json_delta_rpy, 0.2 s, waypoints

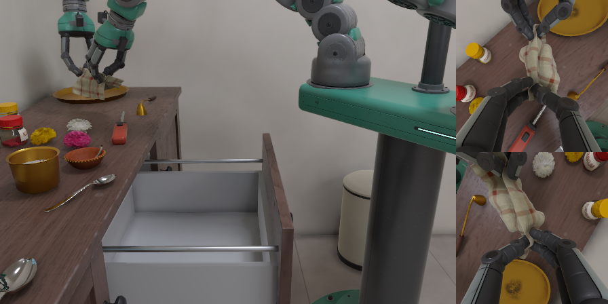R 671 -568 919, 11 20 -97, 99 -10 9, 0, tips 0 -10 146, 12 4 147, -12 3 147. L 652 -454 921, 23 -50 -84, -97 -16 -17, 0, tips 0 7 147, 12 -6 148, -12 -6 147. Camera 982 582 1102, -53 -77 -35, -82 57 -1

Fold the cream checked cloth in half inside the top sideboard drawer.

{"right": {"position": {"x": -12.7, "y": 38.4, "z": 15.3}, "rotation": {"roll": 0.9, "pitch": 0.0, "yaw": -2.7}, "thumb": {"thumb_x": 0.0, "thumb_y": 9.2, "thumb_z": -3.5}, "index": {"index_x": 0.0, "index_y": -6.2, "index_z": -2.7}, "middle": {"middle_x": 0.0, "middle_y": -7.6, "middle_z": -3.0}}, "left": {"position": {"x": -3.5, "y": 39.2, "z": 16.0}, "rotation": {"roll": 1.1, "pitch": 0.3, "yaw": -4.8}, "thumb": {"thumb_x": 0.0, "thumb_y": -10.9, "thumb_z": -4.7}, "index": {"index_x": 0.0, "index_y": 10.1, "index_z": -4.1}, "middle": {"middle_x": 0.0, "middle_y": 8.4, "middle_z": -3.4}}}
